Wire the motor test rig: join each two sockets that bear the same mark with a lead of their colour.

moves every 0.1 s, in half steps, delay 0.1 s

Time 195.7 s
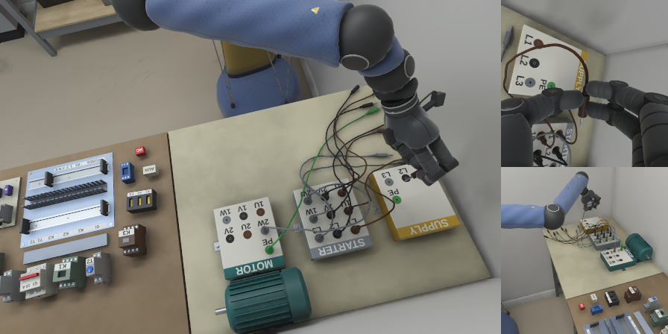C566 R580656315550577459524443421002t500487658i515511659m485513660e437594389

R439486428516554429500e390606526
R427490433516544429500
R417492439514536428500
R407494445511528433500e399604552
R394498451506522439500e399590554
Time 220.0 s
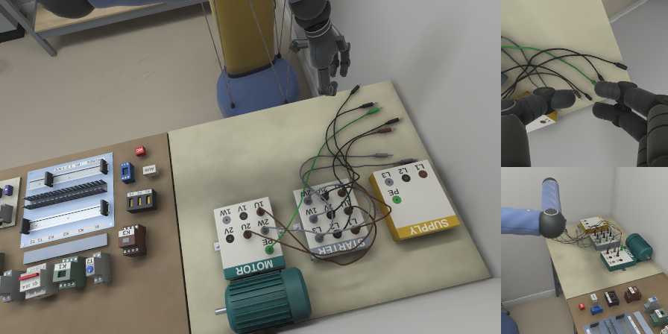C566 R545669391534594495527495596022t500477659i515521660m485522660e408583388

R562538570485412531500e655464500
R560546565488414530500e656468510
R556562556490420526500
R554580548492426523500
R541594529496444516500
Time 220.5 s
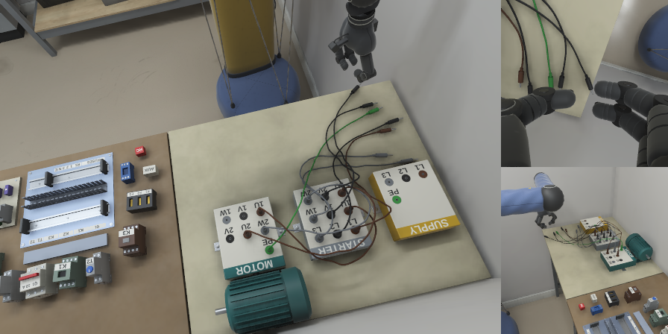C566 R560681408509600500451505587022t500477659i515521660m485522660e448574389

R528590511499464511500e594460524
R514574499500482504500
R508550493
R501530498
R501506498498500499500
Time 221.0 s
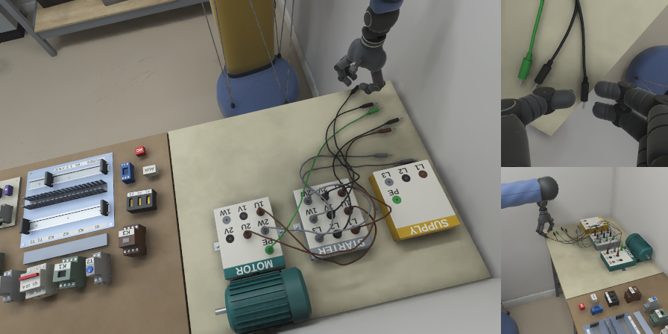C566 R566702410500600500426500568022t500477659i515521660m485522660e468573394

R499498502
hold
hold
hold
hold
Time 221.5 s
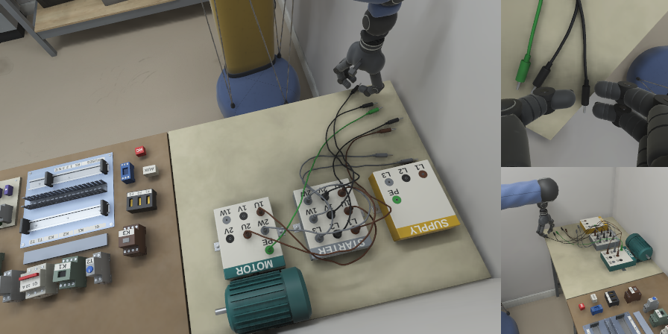C566 R566704410500600500426500568022t500477659i515521660m485522660e468574394

hold
R501500503
hold
R501498503
hold
R501504503
R500516504t500502498i500498499m500498499
R500526504t500501500i500499500m500499500
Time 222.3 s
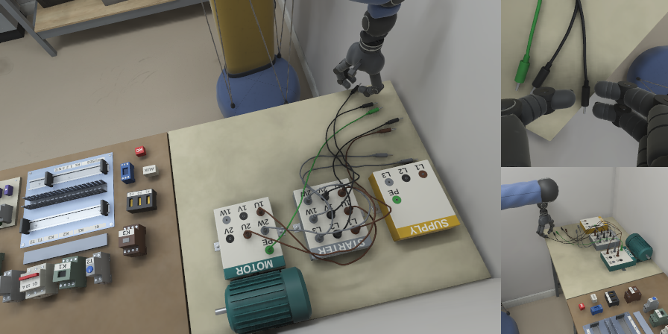C566 R566705410500600500426500568022t500477659i515521660m485521660e468575394

R498528504t500502499i500498499m500498499
R499524502t500504499i500497499m500497499
R501520503t500505498i500496499m500496499
R503512504t500499501i500501501m500501501
Rt500500501i500499500m500499500
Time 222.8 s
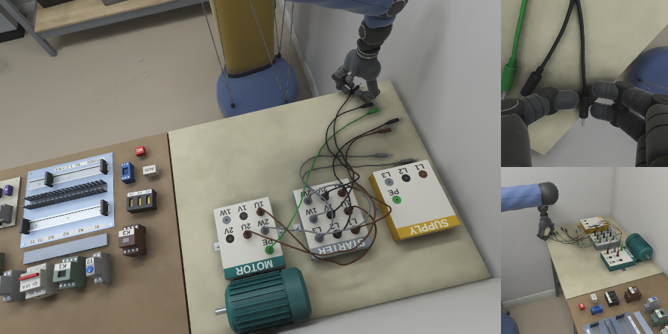C566 R566711410500600500426500568013t500482657i515517659m485518659e469579394

Rt500502500i500498500m500498500
R501500503t500504498m500497499
Ri500497499m500497499
Rt500503499i500497500m500497499
hold
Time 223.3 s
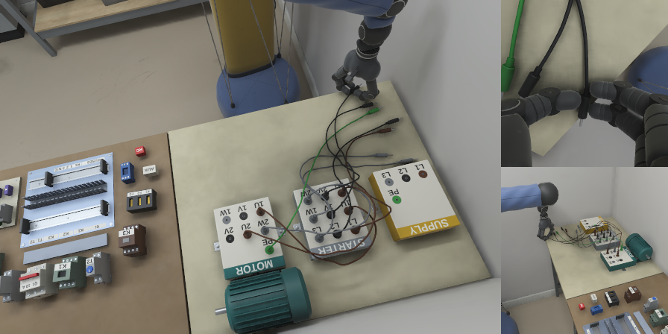C566 R566712410500600500426500568009t500484656i515515658m485516658e469580394

hold
Rt500502500i500498500m500498500
hold
R502486501t500507497i500494498m500494498
R502464496500506500500t500513493i500490496m500489495
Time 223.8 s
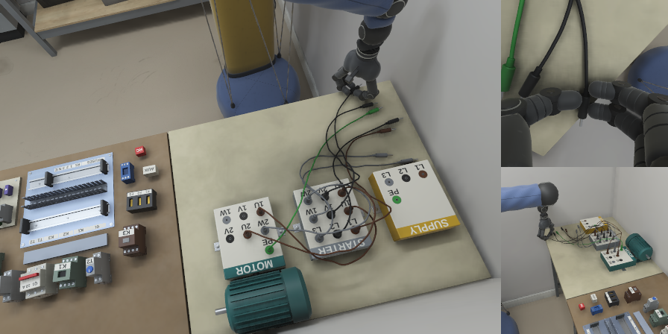C566 R566712410500600500426500568007t500485657i515514658m485515659e469580394

R500438484499522497500t500515491i500488494m500487493
R498420467499542493500t500516491i500486493m500486493
R498414449499564490500e450474484
R497418435500580488500m500485493e447480485
R498428428502590488500t500516490i500486493
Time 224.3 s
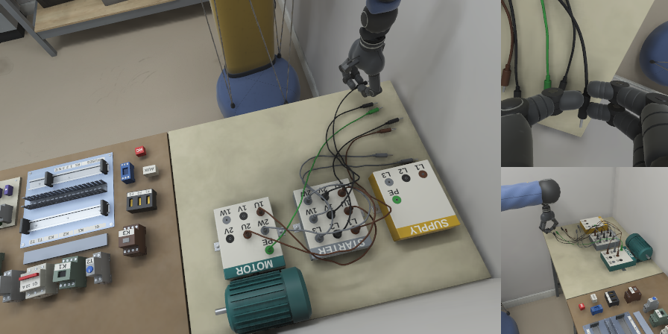C566 R566694402506600497455505589003t500487657i515512658m485514659e461573391

R499436422504594484500
R498448424505596482500
R498450421506596481500e448512490
R499452422509594480500e449512493
R498452421510594478500e451520494
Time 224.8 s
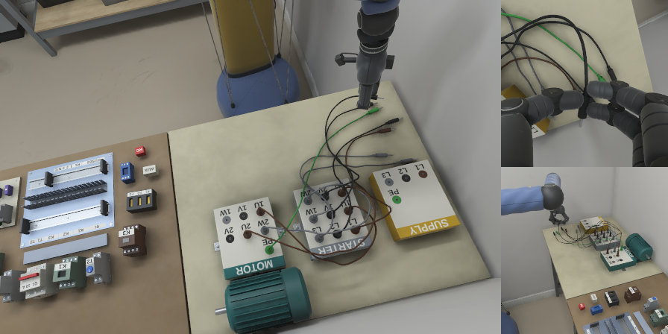C566 R566679381517598492539500592003t500487657i515512659m485513659e446573388

R495458417511596476500e448524494
R495460417513594473500
R496460416515590469500
R493462414515590465500
R493466414516588463500
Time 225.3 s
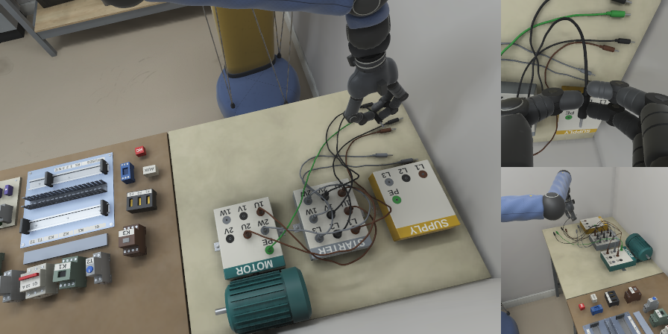C566 R565668358531594484592475531003t500487657i515512659m485513659e433579387

R491470413517584461500e448546503
R492472411519582458500e444550506
R492472411521578454500e442558509
R488476409522576451500e445570513
R489478407522572448500e446570516
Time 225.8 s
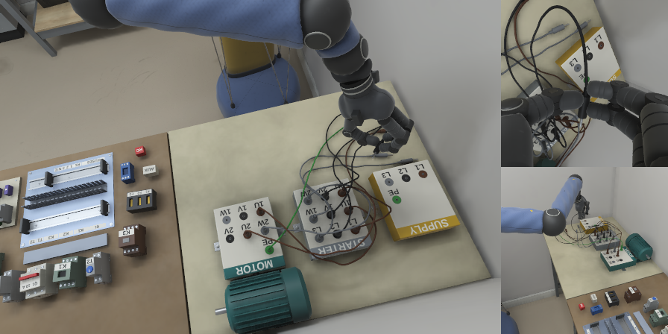C566 R562661334547584471571445457003t500487657i515512659m485513659e419591388

R485484407524568445500
R482484408524564440500
R475484409525560438500
R467484411524556436500e449590534
R455486416522550435500e447590539
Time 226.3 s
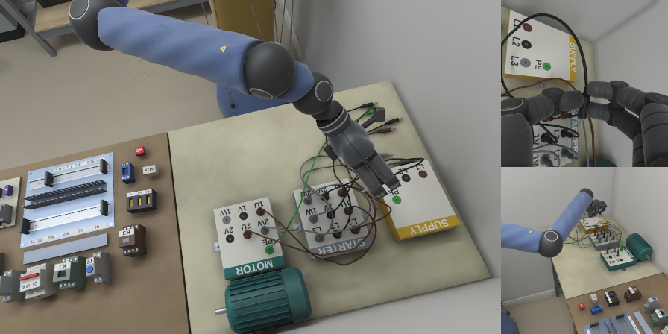C566 R558656308563564456502442418003t500487657i515512659m485513659e406610393

R441490420521544432500e443594546
R426492427518536434500e442594552
R412494440513528439500e438588555
R397496455506520444500e429580559
R387498470500514450500e425572562
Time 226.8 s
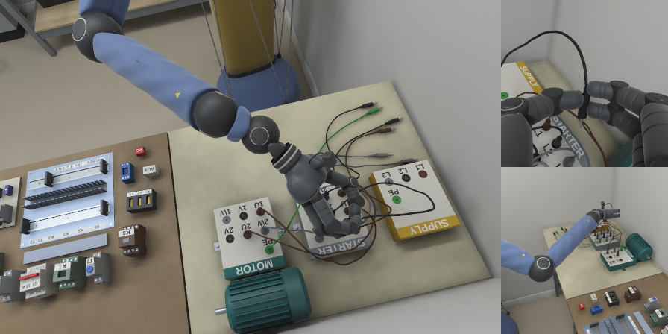C566 R539654288573536442449474418003t500487657i515512659m485513659e391631405

R381500485495508459500e424560563
R377504496495506463500e424552563
R377506512495504468500e421544566
R382508531496502475500e418536567
R389514549495502484500e412524568
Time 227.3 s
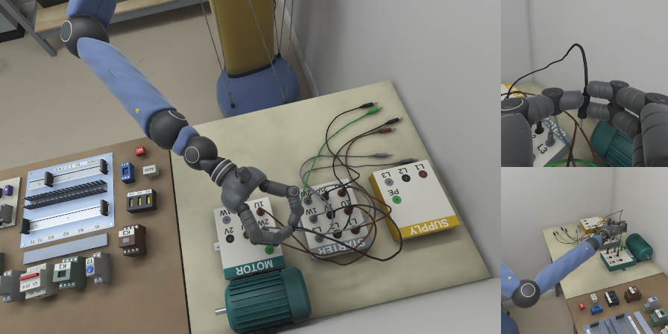C566 R507655285577510437437493423003t500487657i515512659m485513659e369645421

R400520566496500491500e410512569
R415542572e420510568
R430570564e441518561
R453594547e471528548
R473602529e495534534
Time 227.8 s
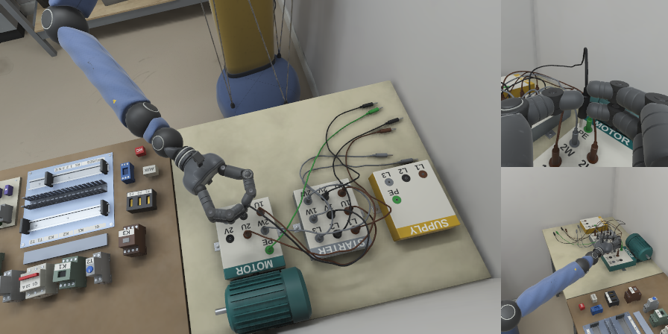C566 R483666300577505436436496423003t500487657i515512659m485513659e347648438

R489590517e512532520
R497568510e517526511
R499540506e515518506
R500516504e509510500
Re505504498
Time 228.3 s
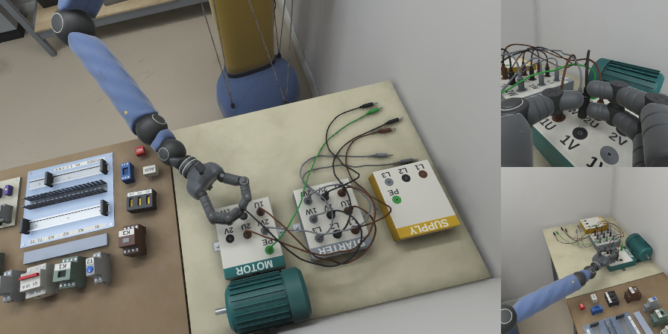C566 R480685303577504436437495423003t500487657i515512659m485513659e348655444

hold
hold
hold
hold
R504496502
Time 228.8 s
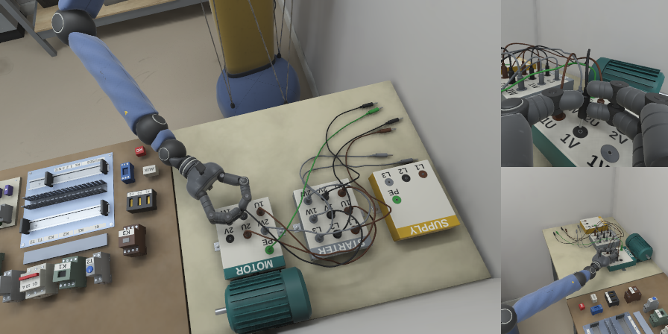C566 R480685303577505436437495423003t500487657i515512659m485513659e348655444

hold
R503496504
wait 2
R502502501496500503500
R503510499493500505500
R504512502
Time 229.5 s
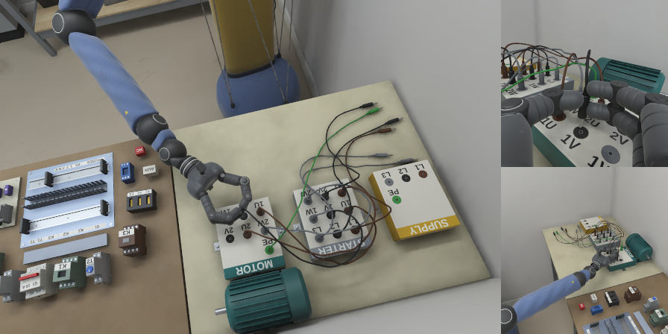C566 R480686303577505436437494423003t500487657i515512659m485513659e348655444

R504510502
R502508501
R502504501
R500502504
R497502505
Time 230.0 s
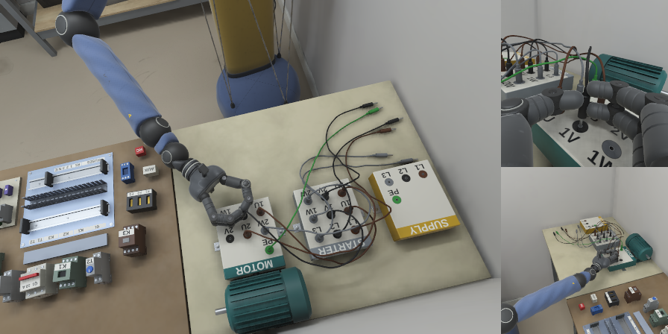C566 R480689302577504436437492423003t500487657i515512659m485513659e350657444

R497502505
Rt500517489i500485493m500484492
R500498504499500502500
hold
hold
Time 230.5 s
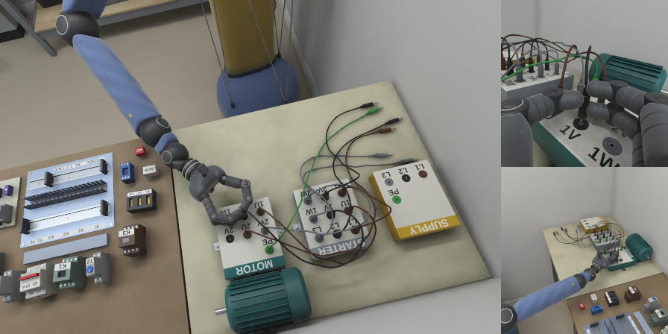C566 R480689303577504436437491423003t500487658i515511659m485513660e350657444

R500502504t500519488i500485492m500483491
R497506505
R497510505
R497514505
R500518504
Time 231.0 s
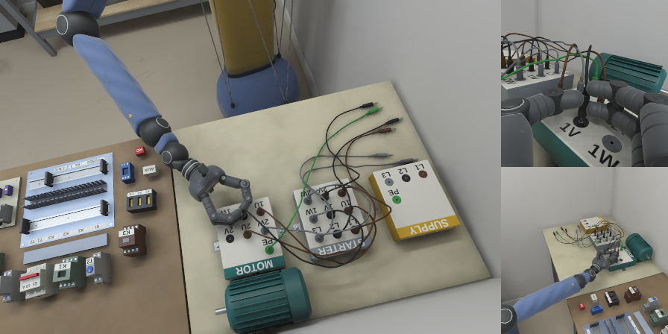C566 R480691303577504436437491423002t500487659i515511660m485513661e350657445

R500516504t500519487i500484491m500482489
R498522504
R498526504e504502497
R499530506
R499532506504500502500
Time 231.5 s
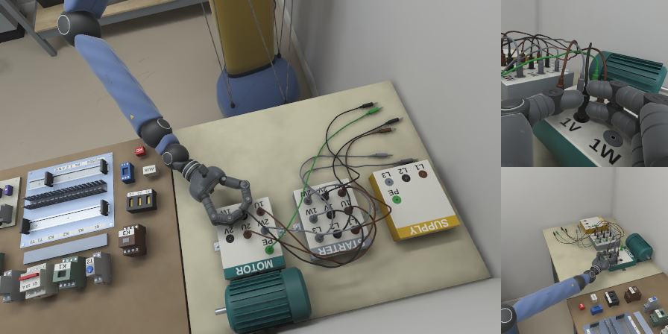C566 R480692303577503436437491423002t500487659i515512660m485512661e351658445

R500526504
R500524504
hold
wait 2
R501508503t500517488i500486493m500485491
R504496502t500507494i500495497m500495495
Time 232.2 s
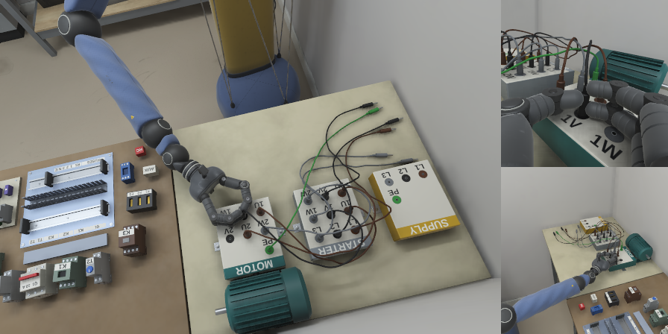C566 R479693303577504436437491423002t500487659i515511660m485512661e351658445

R504494502t500494500i500506500m500505498
Rt500490501i500510501m500509499
Rt500489501i500512501m500510500
R499492506t500493500i500508501m500507501
R483484518t500498499i500503500m500502500
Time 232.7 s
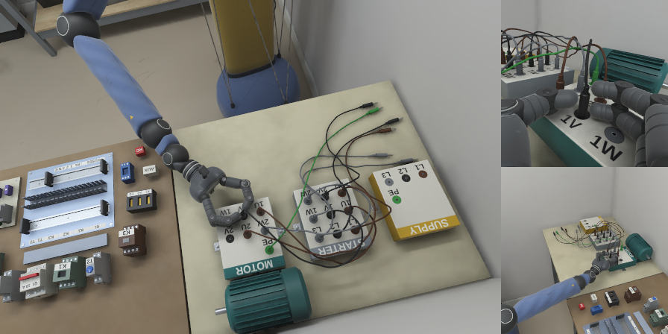C566 R480693303577505436437492423018t500479659i515519660m485520660e350658445

R468474530
R457450540t500501500i500499500
R455424544499498502500e431452522
R475400546495496509500e431434510
R503394549492492518500e440424497
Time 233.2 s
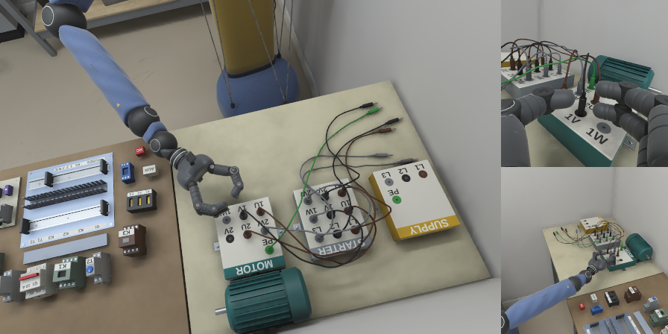C566 R471683310577505436437491423023t500477659i515522660m485522660e338651450

R537406557488486530500e458424481
R561422563484480541500
R576444569478476552500
R582460570474470556500
R583472568468466558500
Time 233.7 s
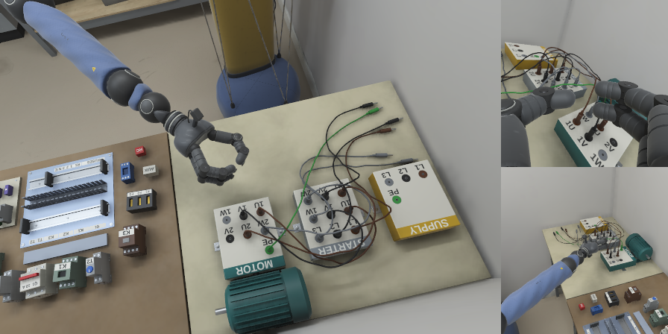C566 R481663326580522444454464419022t500477659i515522660m485522660e328632445

R583480566466462559500e533454436
R584488567463456559500e546456429
R583492566464454558500e557460426
R581498565464450558500e566464425
R581500565463446555500e577462421
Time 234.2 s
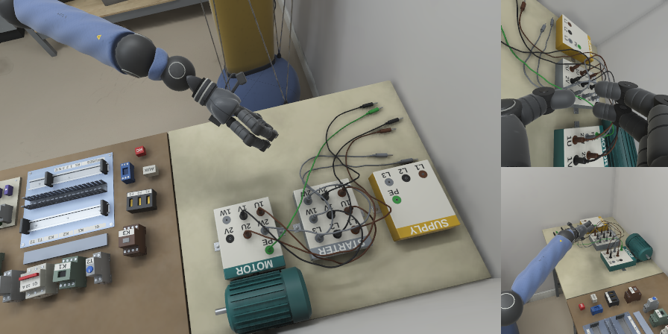C566 R501659343578548461509428431022t500477659i515522660m485522660e338622429

R581502565461442554500
R579504564463442551500
R580506562464438549500
R580508562465434547500
R582508563465430547500e625446427
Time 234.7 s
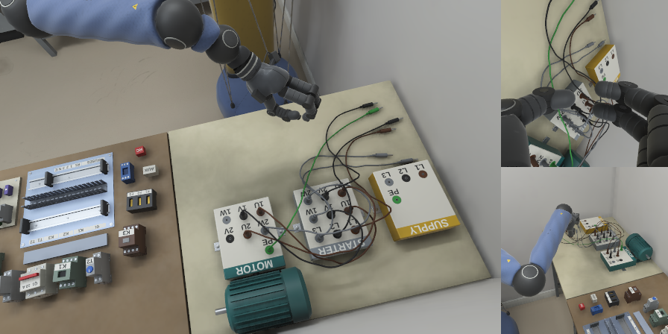C566 R521662359566571477568430479022t500477659i515522660m485522660e360613409

R579510564469430544500e632444433
R577512563470428543500e642444441
R577518563473426540500e643448451
R578518561474422538500
R576520560477422538500
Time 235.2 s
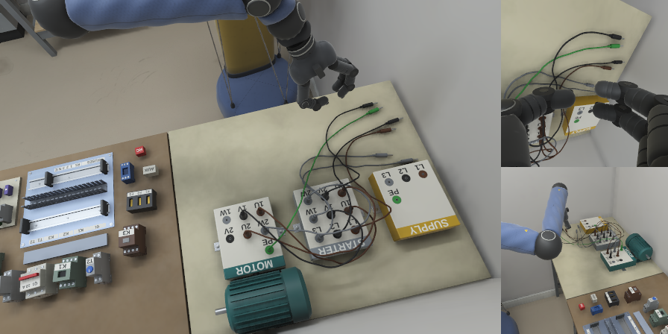C566 R541666375546589491580464548022t500477659i515522660m485522660e395599392

R576524562478420536500
R574528561482420533500
R570534555485422531500e650436498
R568542551489424528500e650400505
R565558545492428527500
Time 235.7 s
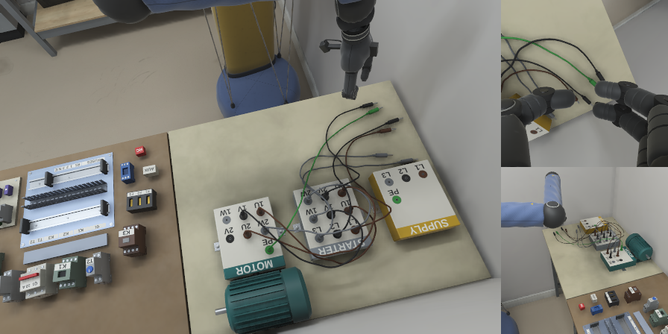C566 R559674390520598498531495595022t500477659i515522660m485522660e435586388

R559578534494434524500
R547594523497448519500e630452533
R533594507498464512500
R517572493499482506500e565494519
R506560497
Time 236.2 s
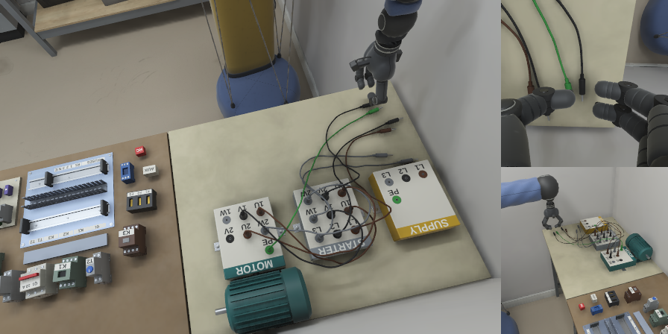C566 R572695396501600500479501598022t500477659i515522660m485522660e470571394

R503530495498498499500
hold
R501500503
hold
hold
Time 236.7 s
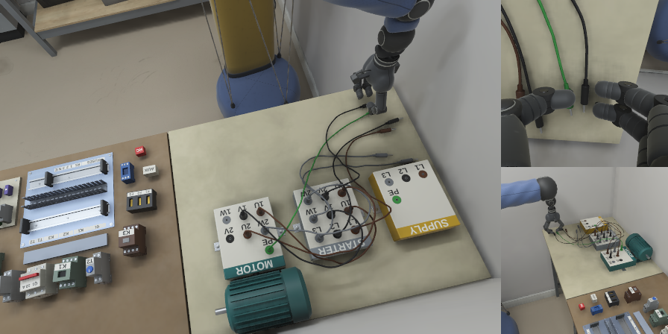C566 R573703395500600500476500597022t500477659i515522660m485522660e473574395

hold
hold
R498500504
hold
R501498503
hold
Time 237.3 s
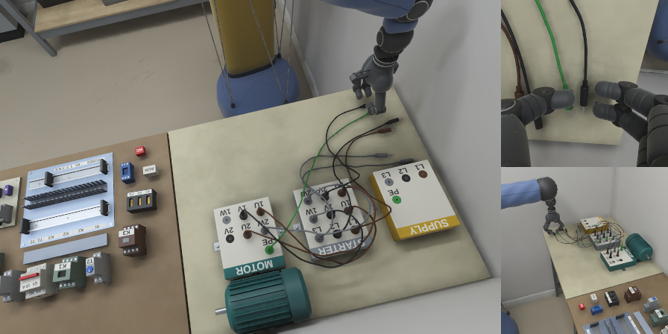C566 R573704396500600500476500597022t500477659i515522660m485522660e473575395

hold
R501510503492500498500t500501500i500499500m500499500
R502520505486500497500t500502499
R502526505482500495500t500503500i500497500m500497500
R503522504481500494500t500501500i500499500m500499500
R503518504480500496500t500503499i500497499m500497499
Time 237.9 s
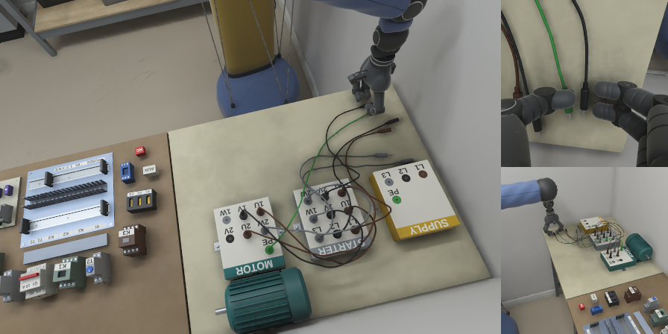C566 R573707396502600492476509597020t500479658i515521660m485521660e473576395

R502512505481500497500t500499500i500499500m500499500
R499506511t500502499i500498499m500498499
R497502514t500503499i500497499m500497499
R496502516504500500500t500505498i500497499m500496499
R499500515511500501500
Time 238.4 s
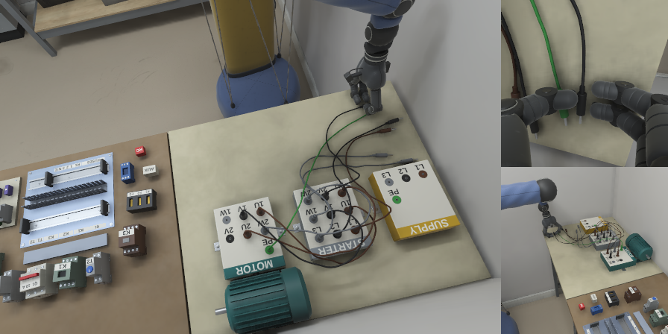C566 R573711397505598480476521595014t500481658i515517659m485517659e474577396

R499500515514500503500t500501500i500500501m500499500
R499500515513500505500t500497503i500502502m500502502
R498500517t500496503
R498500517504500500500t500496503
R496502516512500502500m500502501
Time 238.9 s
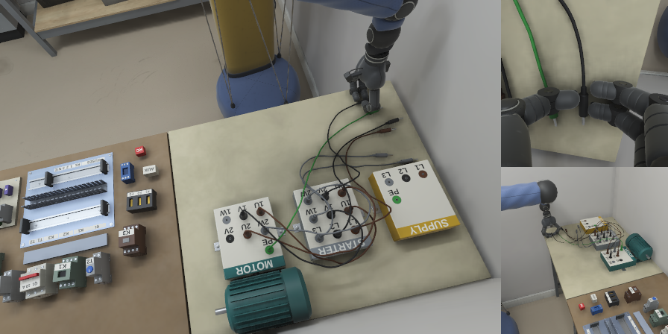C566 R572711400502599489476511596012t500482658i515516659m485516659e473578396

R497504514519500506500t500499500i500502501
R500504509516500504500t500501500i500503502m500502501
R501504507t500501500m500502501
R500504504t500501500m500502501
hold
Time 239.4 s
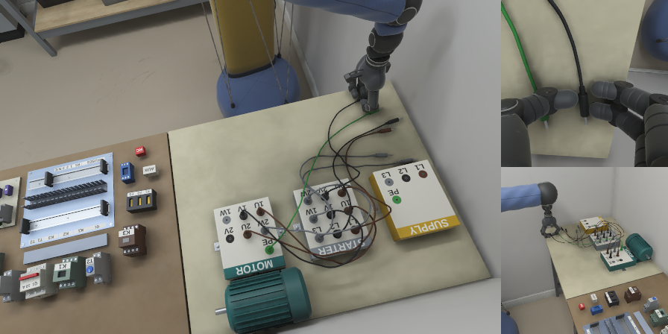C566 R571711403500600500476500597014t500481659i515517660m485517660e472581395

Rt500505500i500496501m500496500
Rm500495500
Ri500496500
Rt500498500i500495500m500501500
Rt500500499i500499500m500499500
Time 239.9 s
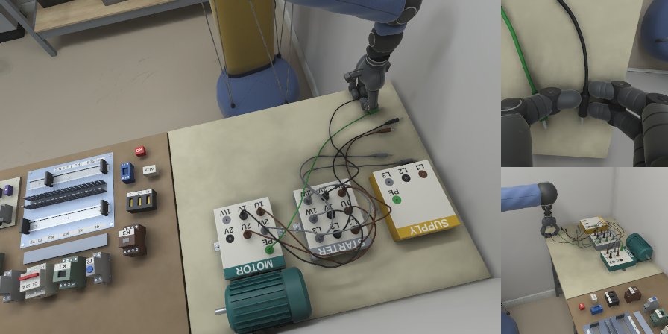C566 R571711403500600500476500597007t500484658i515514660m485515660e473581395

Rt500502499m500498499
Rt500505498i500499499m500496498
Rt500505498i500498499
Rm500496499
hold
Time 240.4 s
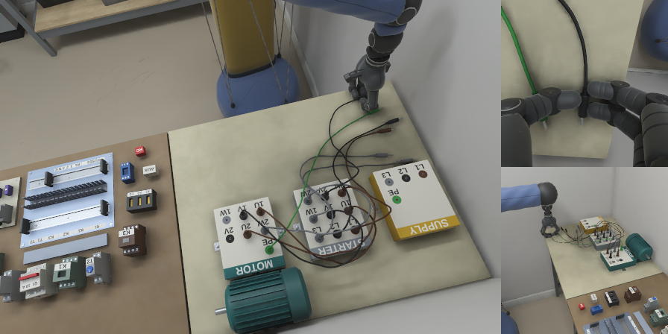C566 R571711403500600500476500597006t500485658i515513659m485514659e473581395

hold
R500478500t500509496i500494498m500492497
R501450498500504500500t500515492i500489495m500487494e495466497
R500416491499514497500t500517490i500486493m500485492
R498396483500528496500t500515491i500487493m500486493
R496386466502548492500t500512493i500489495m500488495
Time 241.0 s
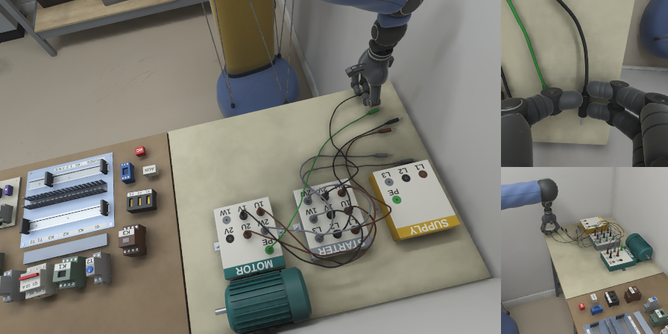C566 R571702402501600500480500598004t500486658i515512659m485513660e470574394

R496390450503568490500t500510494i500491496m500490495
R493408437505582487500t500508496i500493497m500492496
R494424433506592485500t500506497i500494498m500493497e443458487
R494440428510598482500t500504498i500496498m500495498e440470488
R495446426511600481500t500503499i500497499m500496499
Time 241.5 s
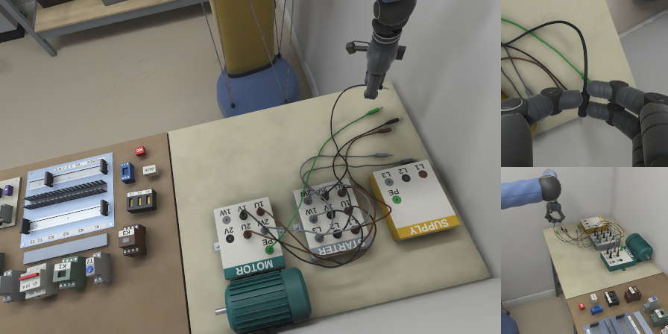C566 R570677389511599498541497591004t500486658i515512660m485513660e455565390

R491460424514598478500
R490462422515596476500
R489468425515590476500e435536489
R489470432513582475500e440538492
R489472432514580474500e436558497
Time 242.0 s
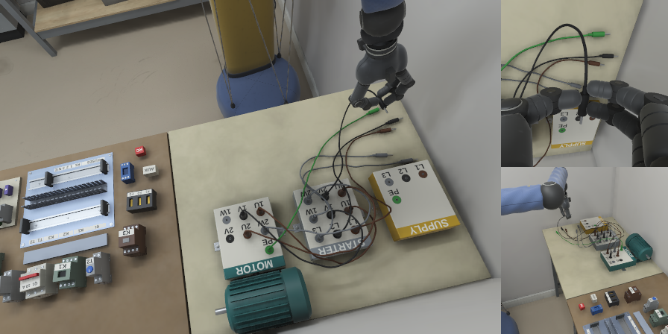C566 R568666368527596493593475526005t500485659i515512660m485513661e438570387

R487474424517584468500e428566499
R481472414521586461500
R479476413520584459500
R478478411521580454500
R480480412522576451500
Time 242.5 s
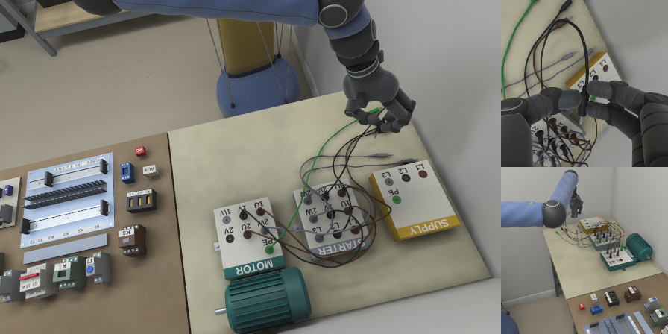C566 R564659347545587481573452452005t500485659i515512660m485513661e419584387

R475482409522572448500e420580520
R472484409521568445500e422582526
R464486412520562443500e421588532
R453488415522558439500e421600541
R440488419518550437500e417600548
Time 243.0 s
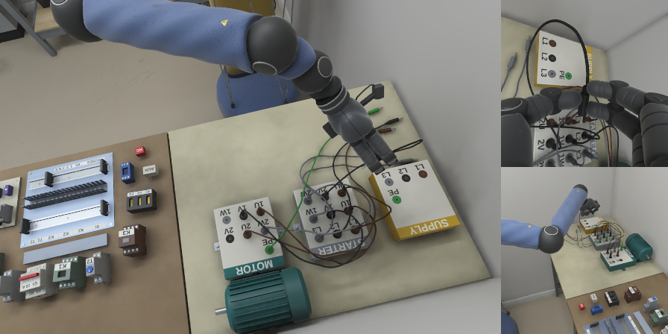C566 R558655322563568462503449414005t500485659i515512660m485513661e400604392

R426490423516544438500e416596554
R411492433511536442500e414586558
R399496442505528446500e414580562
R390498456499520452500e413568564
R381500467496512457500e412556566
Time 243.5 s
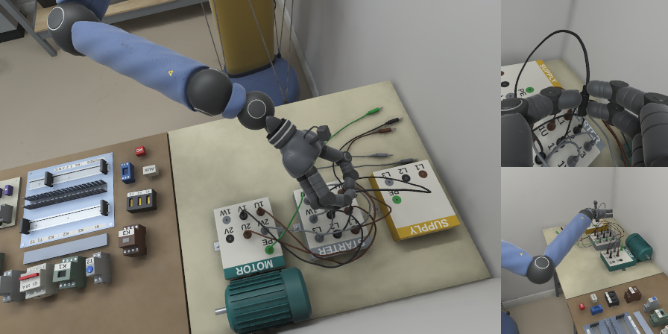C566 R537652301574539445451476417005t500485659i515512660m485513661e378625406

R379500475492508464500e420546563
R376504477492506468500e425538562
R376506480493504471500e433530557
R376508480493504476500e441522550
R377512483494502481500e443512546
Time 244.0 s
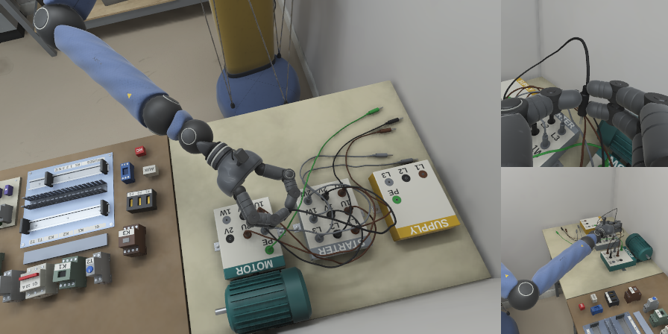C566 R504653293577514438438492422005t500485659i515512660m485513661e357635421

R376520485495502488500e446504541
R394546490e461506533
R420578492496500498500e486520526
R448600494e508534518
R471606498e523542513
